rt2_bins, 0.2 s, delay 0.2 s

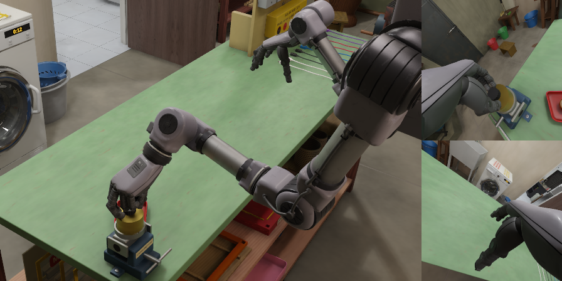R 530 -277 287, 0 0 -100, 100 0 0, 96, tips 15 -12 123, 26 105 124, 5 106 125, -16 106 122, -40 102 103. L 499 326 169, 1 -1 -100, -31 -95 1, 32, tips 15 -23 124, 23 -70 126, 5 -70 125, -11 -40 66, -27 -38 59. Base. Camera -201 990 987, 50 -67 -55, -78 -62 6

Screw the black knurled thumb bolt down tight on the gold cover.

0 128 128 128 128 128 128 0 128 128 128 128 128 128 128 128 128 128 128 128 128 128 128 128 129 128 130 129 186 170 128 128 128 128 128 128 128 128 128 128 128 128 128 128 128 128 128 128
